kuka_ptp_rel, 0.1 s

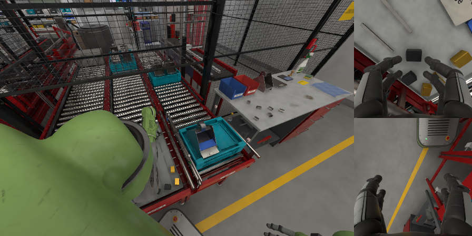R joints 19 -37 62 92 108 162 -1, 354 -291 171, 0 0 -100, 0 100 0, 126, tips 18 -74 147, 18 74 147, -18 74 147, -18 -74 147. L joints 52 14 31 48 143 113 20, 381 585 52, 0 0 -100, -34 94 0, 47, tips 19 32 147, 18 -31 147, -18 -32 147, -18 32 147. Torso joints 798. Base. Head 43 46. Camera 91 56 847, 51 47 -72, 68 -73 0

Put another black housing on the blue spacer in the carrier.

L: PTP_REL {A1 -0.01, A2 0.55, A3 -1.32, A4 -0.50, A5 0.91, A6 -1.81, A7 0.91}
